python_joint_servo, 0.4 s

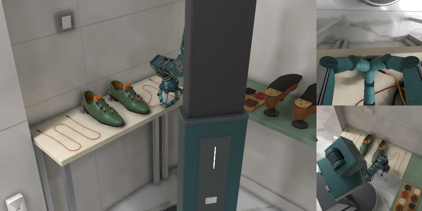R joints -21 6 72 -31 -88 -71, 385 76 2, -1 14 -99, -9 99 14, 1, tips 0 -8 136, 9 5 137, -8 5 137. Torso joints 829. Base. Camera -1230 386 934, 86 -14 -49, -17 -99 -1
arm.servo_j([-0.362, 0.109, 1.258, -0.538, -1.535, -1.234])
arm.gripper.move(0.001)
arm.move_thumb(0.000, -0.008, 0.136)
arm.move_index(0.009, 0.005, 0.137)
arm.move_middle(-0.008, 0.005, 0.137)
torso.move(0.829)
base.move(0.000, 0.000, 0.000)

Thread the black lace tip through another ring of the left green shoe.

arm.servo_j([-0.359, 0.109, 1.260, -0.534, -1.536, -1.239])
arm.gripper.move(0.012)
arm.move_thumb(0.000, -0.015, 0.137)
arm.move_index(0.013, 0.007, 0.137)
arm.move_middle(-0.012, 0.007, 0.137)
